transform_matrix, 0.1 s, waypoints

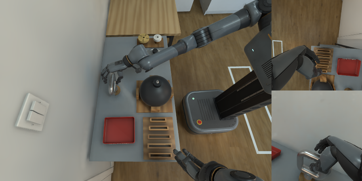R 846 -31 115, 35 33 -87, 93 -5 36, 47, tips 17 15 123, 26 78 125, 6 78 124, -15 79 121. L 575 359 234, 51 -65 -56, 36 -43 83, 20, tips 17 -29 124, 25 -65 125, 6 -65 124, -14 -65 121. Camera 707 340 774, 1 -42 -91, -100 6 -4
right matrix: -0.073 0.932 0.354 0.846 0.942 -0.052 0.333 -0.031 0.329 0.358 -0.874 0.115; gripper: 0.047; thumb: 0.017 0.015 0.123; index: 0.026 0.078 0.125; middle: 0.006 0.078 0.124; ring: -0.015 0.079 0.121
left matrix: 0.781 0.363 0.509 0.575 0.625 -0.430 -0.652 0.359 -0.018 0.827 -0.562 0.234; gripper: 0.020; thumb: 0.017 -0.029 0.124; index: 0.025 -0.065 0.125; middle: 0.006 -0.065 0.124; ring: -0.014 -0.065 0.121

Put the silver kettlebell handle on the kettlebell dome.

right matrix: -0.065 0.931 0.360 0.850 0.942 -0.062 0.331 -0.027 0.330 0.361 -0.872 0.106; index: 0.026 0.078 0.124; ring: -0.016 0.079 0.121
left matrix: 0.777 0.368 0.511 0.576 0.629 -0.428 -0.649 0.359 -0.020 0.825 -0.564 0.233; middle: 0.006 -0.065 0.125; ring: -0.014 -0.066 0.121
